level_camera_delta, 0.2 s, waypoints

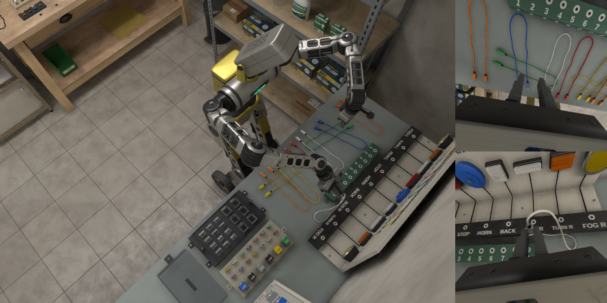R 427 1489 519, 56 70 -43, -61 0 -79, 12. L 484 1440 851, 0 100 0, -71 0 -71, 28. Base. Camera 2469, -4 89 44, 100 5 0

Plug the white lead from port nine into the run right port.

R517510487500500500488 L500500500 B500500500
